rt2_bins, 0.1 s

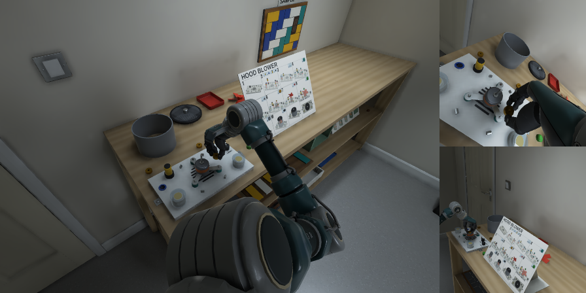R 133 -593 978, -4 4 -100, 75 -66 -5, 16, tips 15 30 124, 24 62 126, 6 60 124, -10 43 56, -22 42 51. Base. Head -83 43. Camera 59 -88 1488, 9 -73 -68, -99 -12 0

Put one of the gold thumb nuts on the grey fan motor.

0 126 128 124 128 128 130 252 128 128 128 128 128 128 128 128 128 128 128 128 128 128 128 128 128 128 128 128
